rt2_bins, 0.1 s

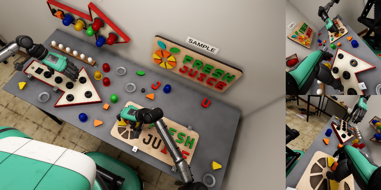R 371 -18 55, -17 4 -98, 11 99 2, 36, tips 15 12 124, 15 81 125, 6 44 74, -10 40 64, -22 40 58. L 424 347 146, 1 -1 -100, -17 99 -1, 96, tips 15 12 123, 21 -106 124, 4 -106 125, -13 -107 122, -28 -104 102. Base. Camera 158 -150 960, 39 12 -91, 43 -90 7

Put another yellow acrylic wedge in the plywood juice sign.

0 129 111 128 128 130 103 160 128 128 128 128 128 128 128 128 128 128 128 128 128 128 128 128 128 128 128 128 128 0 128 128 128 128 128 128 128 128 128 128 128 128 128 128 128 128 128 128
